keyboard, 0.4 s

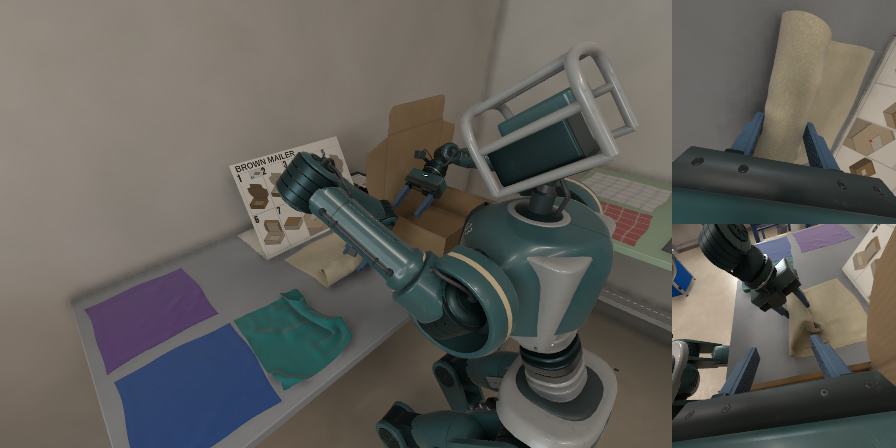R 200 473 870, -62 58 -53, -65 0 76, 70. L 40 591 783, -31 89 34, -59 -46 67, 53. Base. Camera 624, -1 52 86, 100 2 0

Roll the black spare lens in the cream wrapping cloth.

L> a2 r2 w2 k12 l10 x4
